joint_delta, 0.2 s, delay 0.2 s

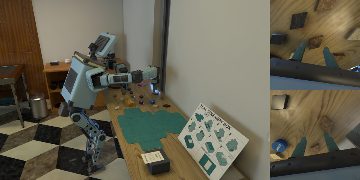R joints 125 42 -102 70 -82 87 83, 613 -337 74, -1 0 -100, 83 56 0, 52. L joints 111 -8 -86 91 85 -95 -144, 365 -130 51, 0 2 -100, -90 -44 -1, 52. Torso joints 411. Base. Camera -517 -1827 880, 47 79 -40, 86 -51 0

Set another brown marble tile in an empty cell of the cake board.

R471491505331497497443500 L497501498502495504499500
